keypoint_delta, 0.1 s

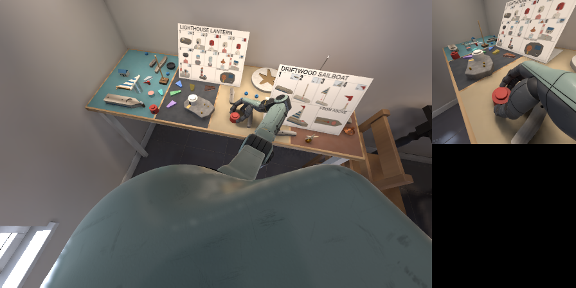R 113 758 572, -61 75 -25, -37 0 93, 48, tips 20 23 149, 31 89 150, 8 90 150, -13 48 77. Base. Head -32 63. Camera 788, 0 89 46, 100 0 0

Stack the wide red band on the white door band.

R499499500494500515506500486t501517497i499492499m500490498r500500496 B500500500
